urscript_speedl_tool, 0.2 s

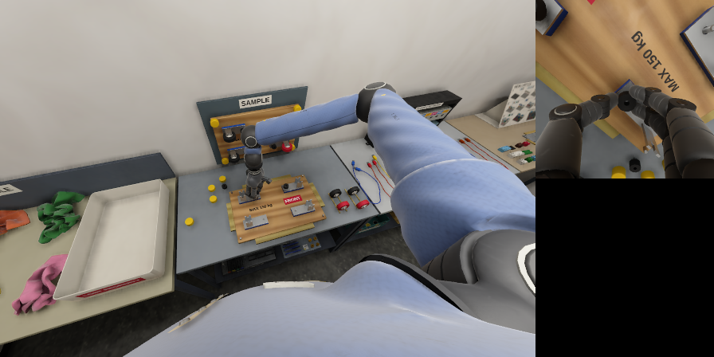R -60 805 526, 1 100 0, -50 1 -86, 16, tips 0 -20 176, 15 16 177, -15 21 178. Camera 865, 0 79 61, 100 0 0

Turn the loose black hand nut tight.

speedl(in_tool([0.000, 0.001, 0.005, 0.01, -0.04, 1.45]), a=5)
rq_move(253)
set_thumb([0.000, 0.000, 0.000])
set_index([0.000, 0.000, 0.000])
set_middle([0.000, 0.000, 0.000])
